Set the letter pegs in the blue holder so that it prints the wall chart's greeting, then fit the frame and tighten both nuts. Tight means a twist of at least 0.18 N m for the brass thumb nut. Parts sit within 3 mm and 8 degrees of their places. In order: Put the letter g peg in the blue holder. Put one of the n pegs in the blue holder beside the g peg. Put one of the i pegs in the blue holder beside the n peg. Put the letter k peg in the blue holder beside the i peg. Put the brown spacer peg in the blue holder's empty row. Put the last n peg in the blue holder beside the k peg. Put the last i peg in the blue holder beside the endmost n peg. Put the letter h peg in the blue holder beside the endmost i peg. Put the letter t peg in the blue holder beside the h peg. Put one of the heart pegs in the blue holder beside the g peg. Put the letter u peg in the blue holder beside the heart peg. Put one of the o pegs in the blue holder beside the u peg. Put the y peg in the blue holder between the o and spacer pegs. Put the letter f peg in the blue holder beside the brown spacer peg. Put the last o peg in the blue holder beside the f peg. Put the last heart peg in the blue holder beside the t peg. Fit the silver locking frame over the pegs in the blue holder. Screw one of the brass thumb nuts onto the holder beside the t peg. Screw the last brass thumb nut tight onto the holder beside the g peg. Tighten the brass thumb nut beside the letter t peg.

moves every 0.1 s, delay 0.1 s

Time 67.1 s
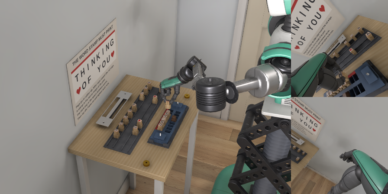C537 R560668658501600499408501538096t515488623i521606624m504606625r487607622l472604602e663631676 L523755579493599485592501461004t515467624i516441625m507455563r490458556l478458551e549683494

L501512499499500499500t502489496i502511496e499505502
Lt501492497i501508497
Lt501494498i501506498
Lt501494499i501505499m500500501r500500501
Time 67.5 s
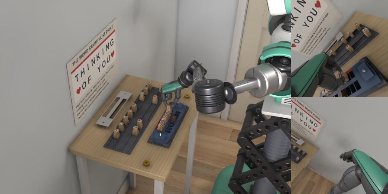C537 R560668658501600499408501538096t515488623i521606624m504606625r487607622l472604602e663630676 L524760578494598484592500461004t515467624i516441625m507455563r490457556l478458551e549685494

Lt501490497i501509497
L500502501500499499500t501489497i501510497
L499505502501499499500t501490497
L499505503i502509497m500500499r500499499
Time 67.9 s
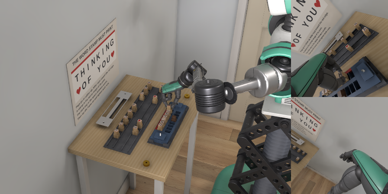C537 R560668658501600499408501538096t515488623i521606624m504606625r487607622l472604602e663630676 L524761579495599484592499462004t516467624i516441625m507455563r490457557l478458551e549686495

L499503503501500500500t501492498
L500502499506500501500i501508498
L501504495511500502500
L502506492514500503500t501492498i501507498
